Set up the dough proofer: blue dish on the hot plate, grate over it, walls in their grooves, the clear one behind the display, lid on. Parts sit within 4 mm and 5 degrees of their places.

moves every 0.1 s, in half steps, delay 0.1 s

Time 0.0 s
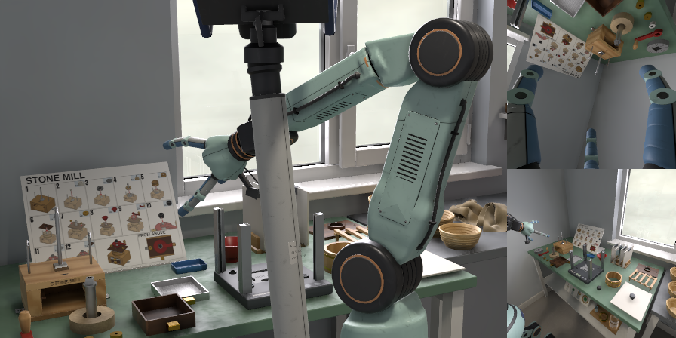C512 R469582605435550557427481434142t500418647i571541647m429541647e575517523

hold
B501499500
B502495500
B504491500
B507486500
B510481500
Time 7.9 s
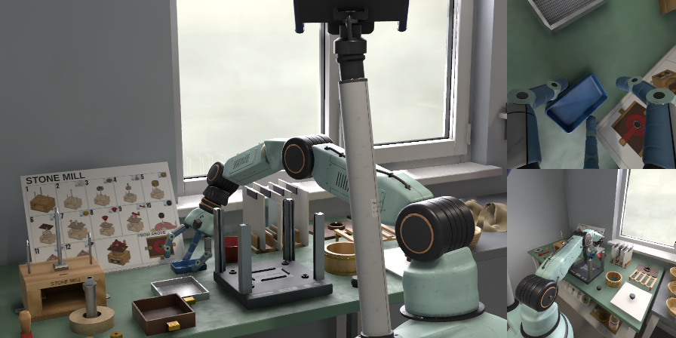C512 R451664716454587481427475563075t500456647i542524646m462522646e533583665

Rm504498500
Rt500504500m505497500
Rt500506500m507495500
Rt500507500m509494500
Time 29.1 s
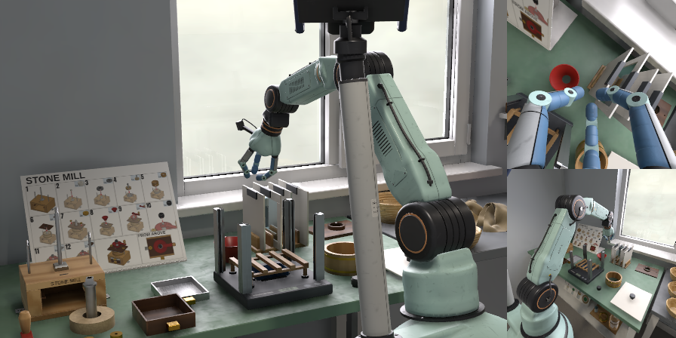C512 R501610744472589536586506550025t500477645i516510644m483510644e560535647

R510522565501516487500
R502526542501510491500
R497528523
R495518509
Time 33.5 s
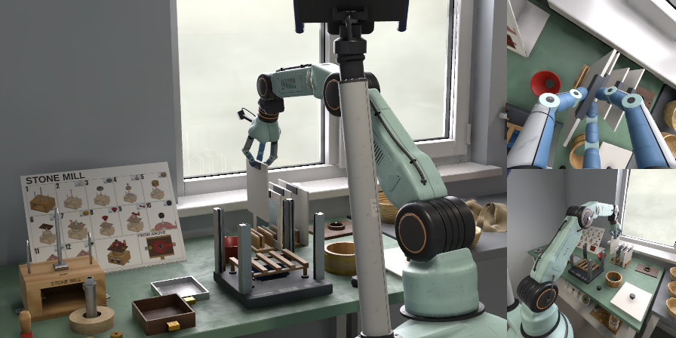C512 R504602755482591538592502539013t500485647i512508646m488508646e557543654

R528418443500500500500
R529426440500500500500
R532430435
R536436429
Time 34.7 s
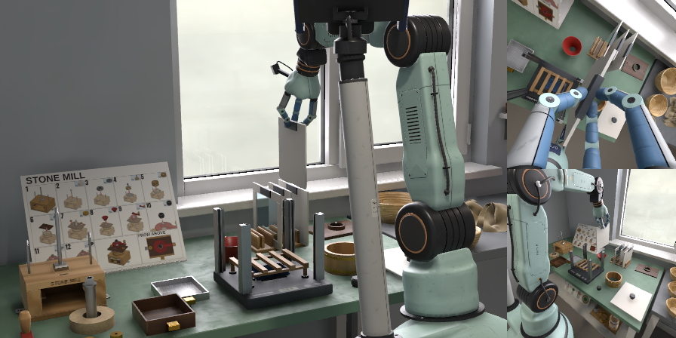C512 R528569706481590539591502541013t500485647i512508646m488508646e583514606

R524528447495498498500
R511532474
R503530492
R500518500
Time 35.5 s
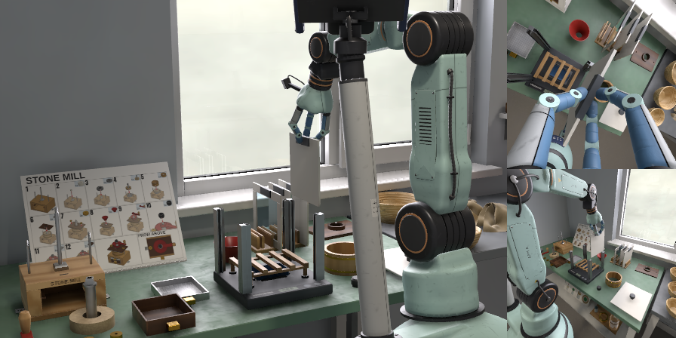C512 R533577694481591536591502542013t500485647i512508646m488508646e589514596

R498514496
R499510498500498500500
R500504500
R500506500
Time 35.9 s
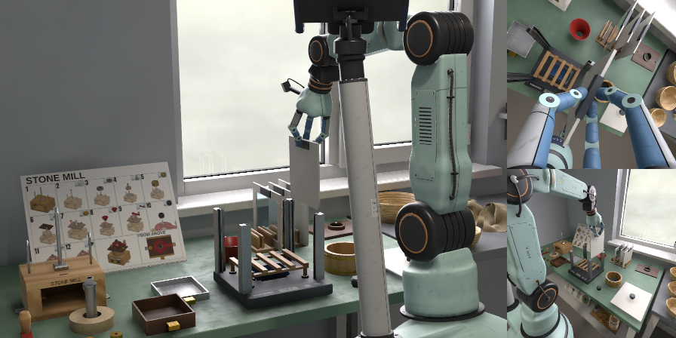C512 R533579694481591536590502543013t500485647i512508646m488508646e589514596

R500510500
R500512500
R500512500
hold
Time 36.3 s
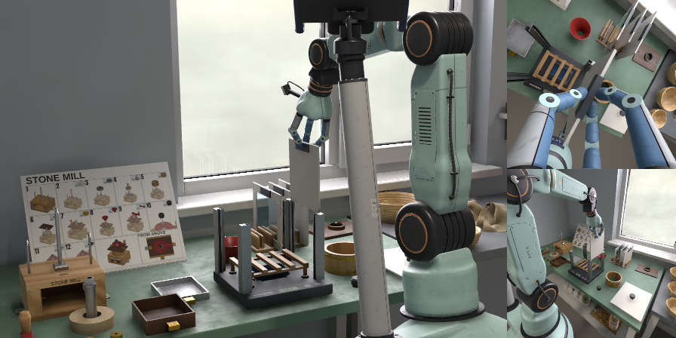C512 R533581694481591536590502543013t500485647i512508646m488508646e589514596

hold
hold
R502516499
R503536501499500503500
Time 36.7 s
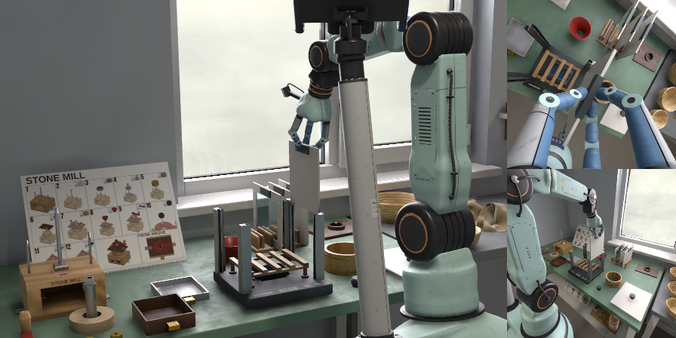C512 R533582694481591536590502543013t500485647i512508646m488508646e589514596

R503548501
R503554501
R500566500
R500574500
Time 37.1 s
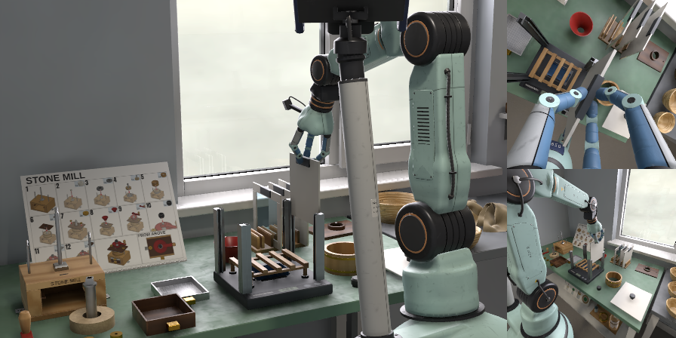C512 R533592694480591536590503543013t500485647i512508646m488508646e588514598

R500576500
R500576500
R500574500
R500564500
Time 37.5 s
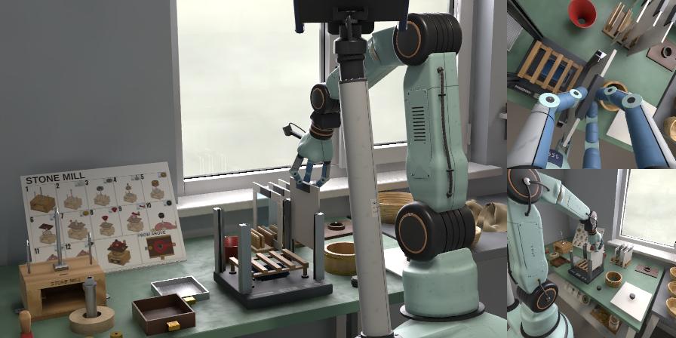C512 R533609694480591536590503543013t500485647i512508646m488508646e585514603

R500550500
R500538500
R500528500
R500518500
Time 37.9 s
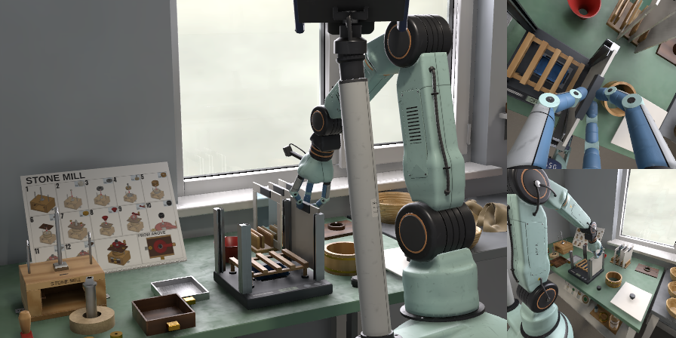C512 R534621694480591536590503543013t500485647i512508646m488508646e582515608

R500510500
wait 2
Rt500501499i501500500m499500500
R500500500t500500501i500500501m500500501
R502488495t500498500i502501500m498501500
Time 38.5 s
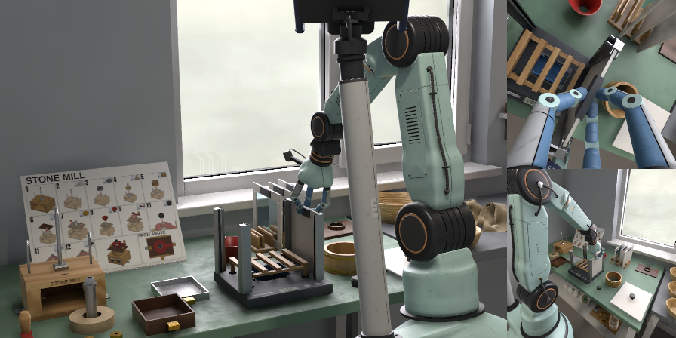C512 R534623694480591536590503543013t500485647i512508646m488508646e581515609

R506472489t500497500i503501500m496501500
R510458483t500490498i510505499m490505499
R510454483t500490499i510505500m489505500
R504448500503500501500m492504500
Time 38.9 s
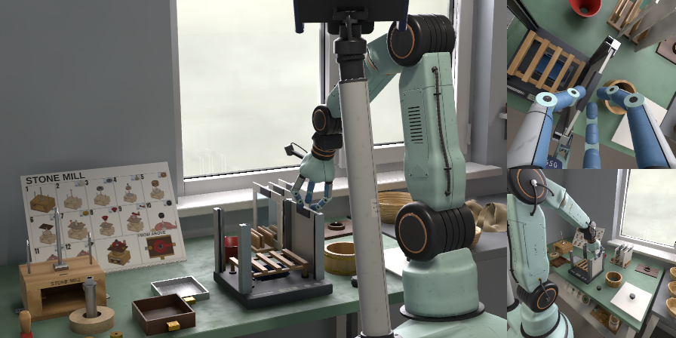C512 R535618692480591536590503543023t500479647i516510646m484510646e584514605

R495446526505502502500t500498500
R484456556507502501500
R473470582508502503500
R468484595507502501500
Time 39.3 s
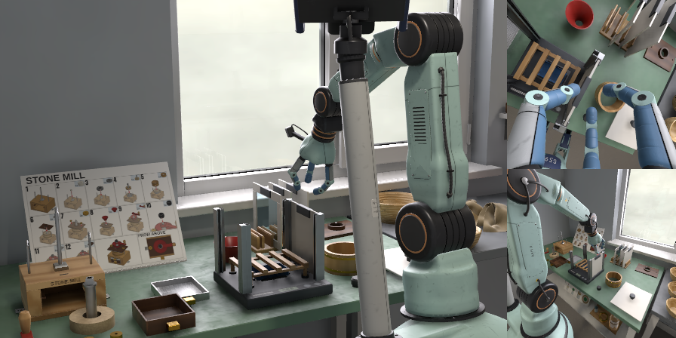C512 R534607697479590539591503542039t500473647i523514647m476514646e585514603

R468492595507502501500
R468496595
R468500595504500500500
R468506595502502499500
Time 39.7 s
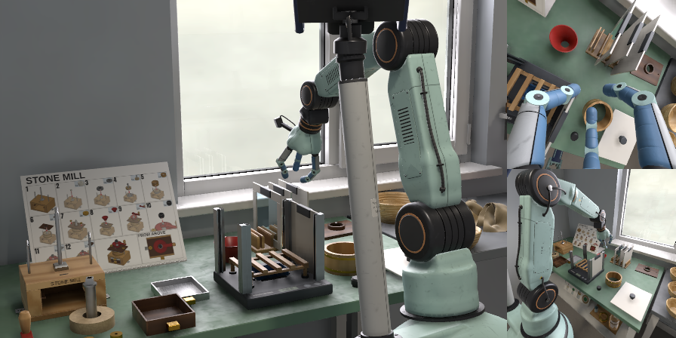C512 R527604718479588543591502541039t500473647i523514647m476514646e577518618

R466508596501502497500
R468512595498500496500
R470516595497500497500
R471522592497502497500
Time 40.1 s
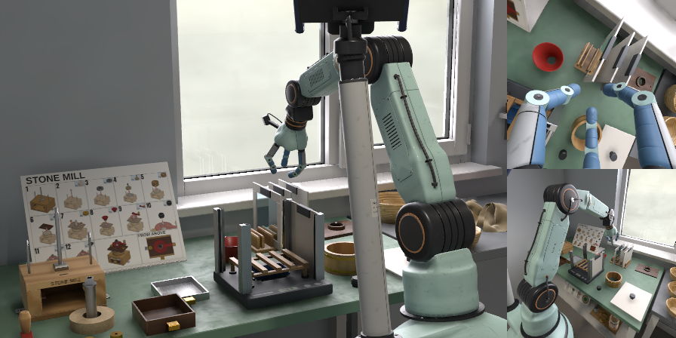C512 R521606736481588543591501540039t500473647i523514647m476514646e568527637

R471526588497502497500
R476532573
R482534555500500500500
R488532535500500500500
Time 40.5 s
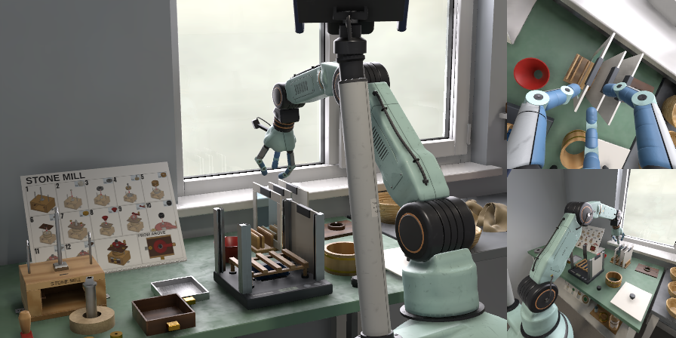C512 R514612758483591539592500540039t500473647i523514647m476514646e561542655

R492528518
R496516506
R498504501
hold
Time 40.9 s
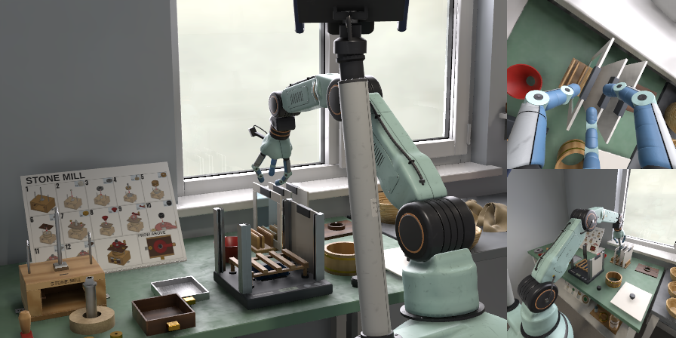C512 R512618763484591538592500540039t500473647i523514647m476514646e559548660

hold
R499516507
R497530514497500499500
R495534515
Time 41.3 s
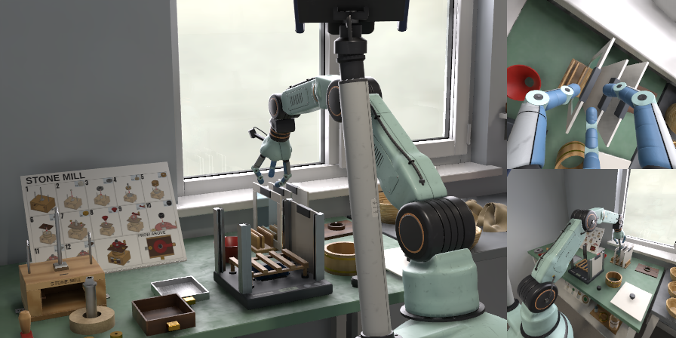C512 R512620764484591539592500540039t500473647i523514647m476514646e558549661

R495534513
R494530511
R496524510
R499514507
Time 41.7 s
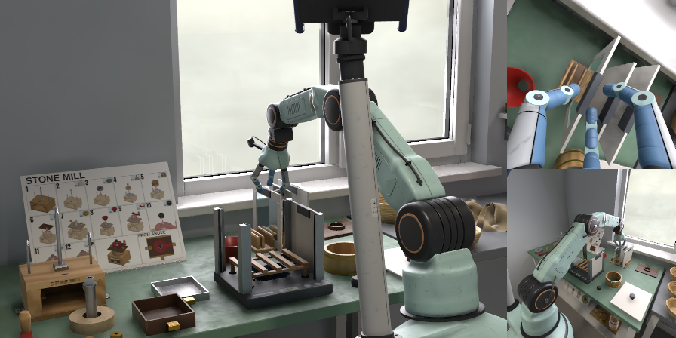C512 R511627766484591538592500540039t500473647i523514647m476514646e557555664

hold
R500500500
hold
Rt500510500i492495500m508495501
Rt500513500m507496501
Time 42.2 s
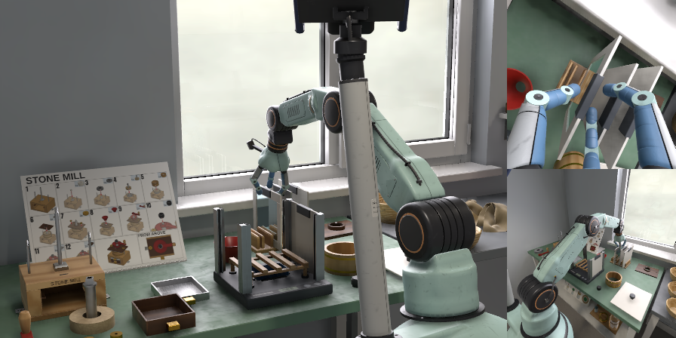C512 R511628767484591538592500540039t500473647i523514647m476514646e557556665

Rt500512500i492495500m508495501
Ri495497500m506497500
Rt500504499i495497499m505497499
Rt500505499i493495499m507495498
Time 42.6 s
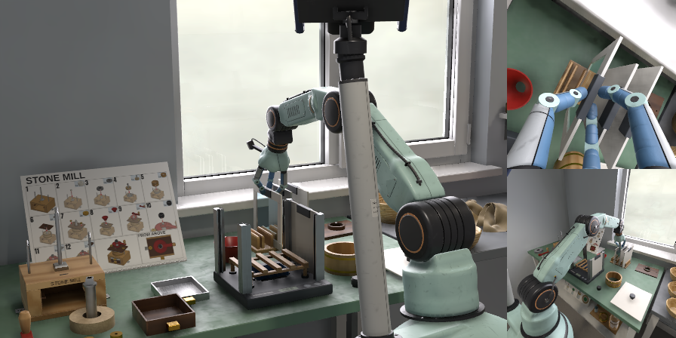C512 R511628767484591538592500540020t500484647i516510647m484510648e557556665

Rt500507498i492493498m508494497
Rt500508497i492492497m508493496
Rt500510495i494492496m507492495
Rt500511494i496492495m504492495
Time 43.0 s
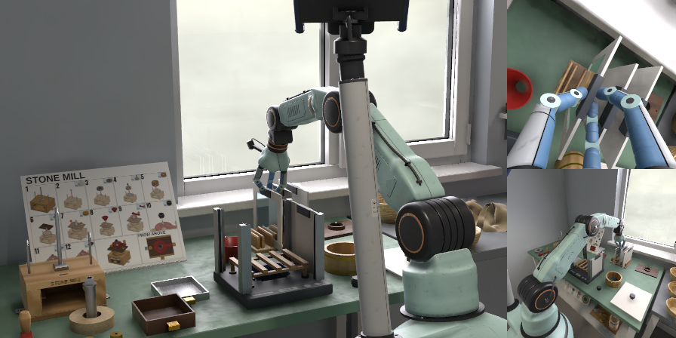C512 R511628767484591538592500540013t500485648i512508648m489508647e557556665

hold
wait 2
R500486500
R500470500
R500462500
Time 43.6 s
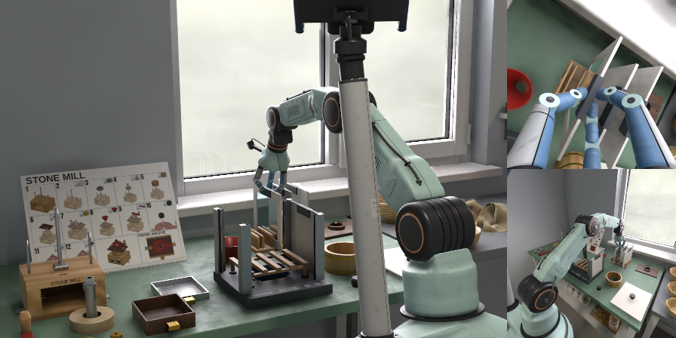C512 R511628767484591538592500540013t500485647i512508646m489508646e557556665

R500460500
R501464497
R502468499
R500482500
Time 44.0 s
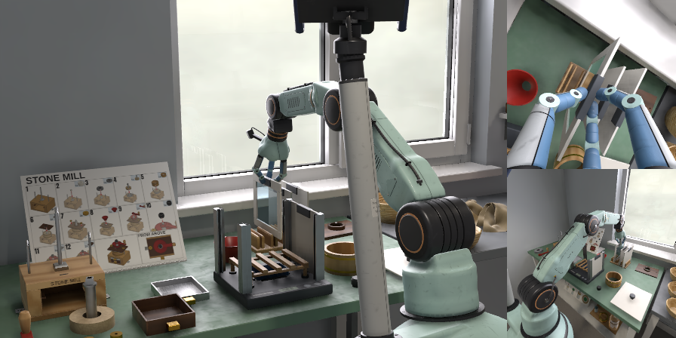C512 R511619767484591538592500540013t500485647i512508646m489508646e557554664

hold
hold
R500498500
R501496497500498500500
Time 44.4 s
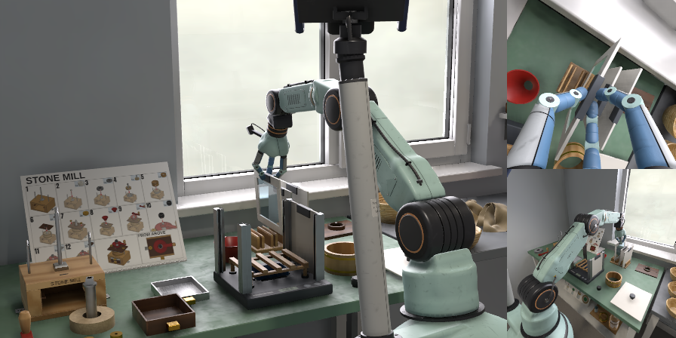C512 R511617767484591538592500540013t500485647i511508646m489508645e557554664

R503484490501494502500
R502470480499488503500
R504454468497480503500
R505444459498474505500
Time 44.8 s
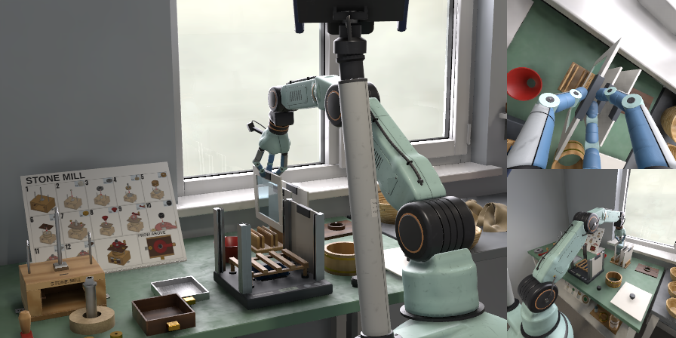C512 R511614765481591537590501544013t500485647i511508646m489508645e558551662

R505436450498470505500
R509430442498468505500
R509430438499466503500
R509432438500464500500
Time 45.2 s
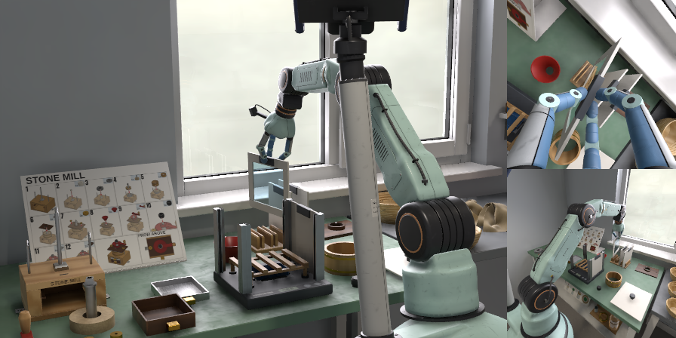C512 R512600754470590531578505563013t500485647i511508646m489508645e564540654

R509436433500464500500
R510442431498464501500
R510444429497462499500
R509448427499462498500
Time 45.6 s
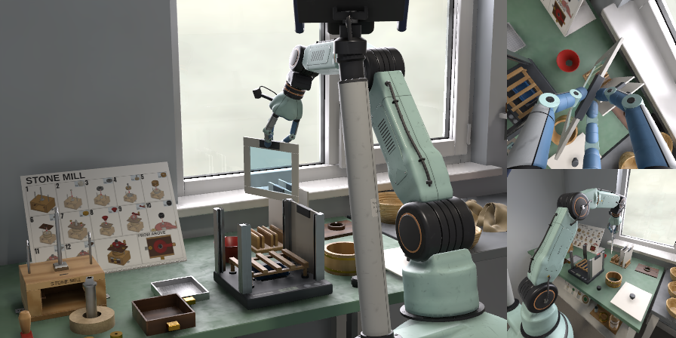C512 R513586740462590522558505581013t500485647i511508646m489508645e569531644

R507454423499464498500
R508460419499464498500
R507466417497464499500
R504472416497464499500
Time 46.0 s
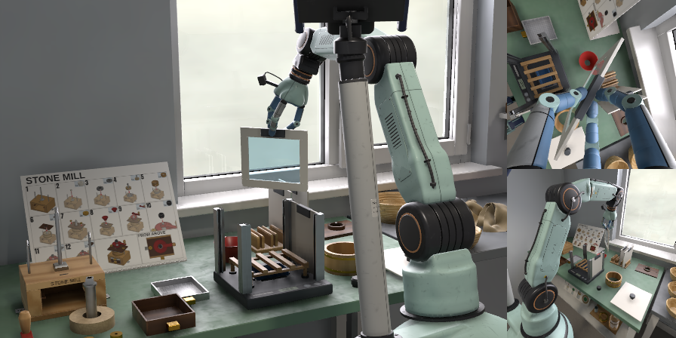C512 R515577725458590513537504593013t500485647i511508646m489508645e572524634

R503478412497464499500
R502482410497462499500
R503486412497462499500
R504490410497464499500
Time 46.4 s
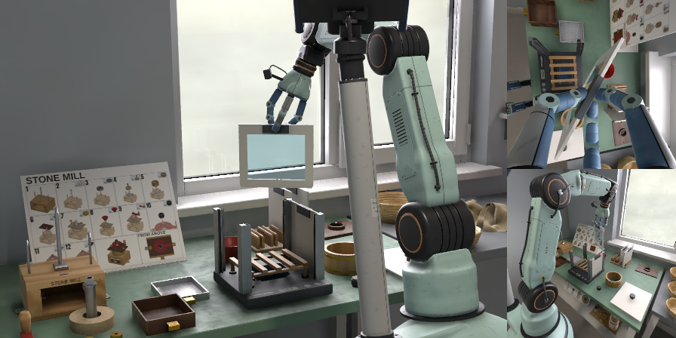C512 R515570703457590499507504600013t500485647i511508646m489508645e576519623

R502496410497464499500
R502500410497464499500
R503504412497464499500
R502508417497466499500
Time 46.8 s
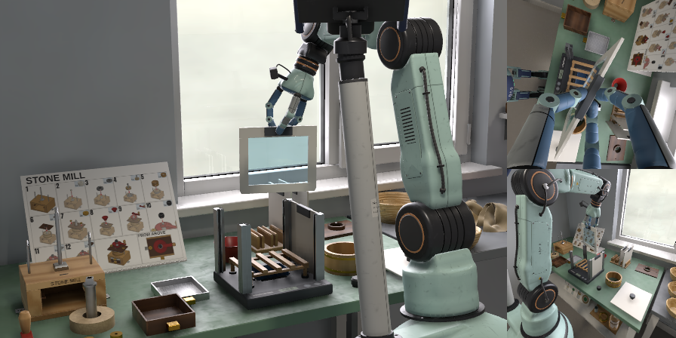C512 R516569683458590487480504598013t500485647i511508646m489508645e580516612

R503518428496470500500
R503526445495476498500
R502530469497486497500
R500528489
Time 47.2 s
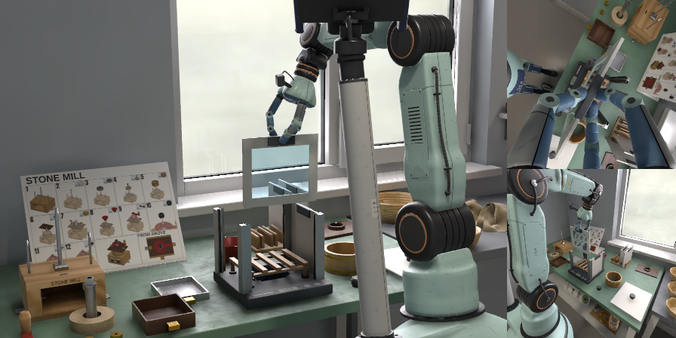C512 R517573667463590477459506591013t500485647i511508646m489508645e583514606

R500518500
hold
hold
hold
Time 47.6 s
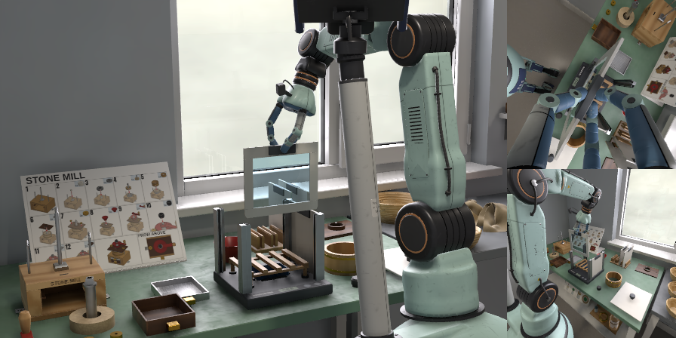C512 R517577666464590476457507590013t500485647i511508646m489508645e583514606

R501506497500498500500
R502512495
R502510495
R501504497
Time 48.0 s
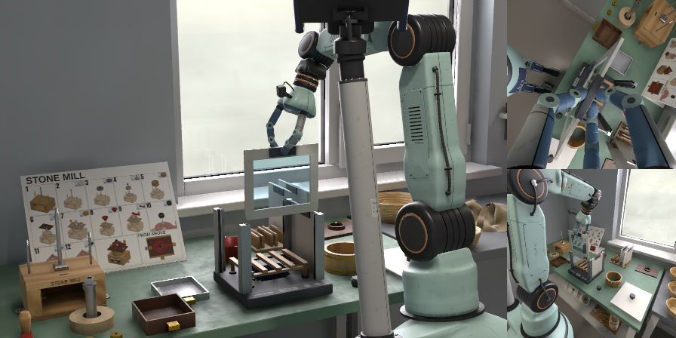C512 R517578665464590475456507590013t500485647i511508646m489508645e583514606

R500506500
R500508500
R500510500
R500510500
